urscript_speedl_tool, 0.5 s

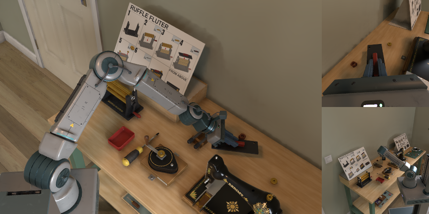R 286 1191 861, 79 61 -11, -12 -3 -99, 13. Base. Camera 1305, 0 75 66, 100 0 0

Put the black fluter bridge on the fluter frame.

speedl(in_tool([0.005, -0.054, -0.175, 0.50, 0.09, -0.51]), a=5)
rq_move(255)
set_base([0.000, 0.000, 0.000])
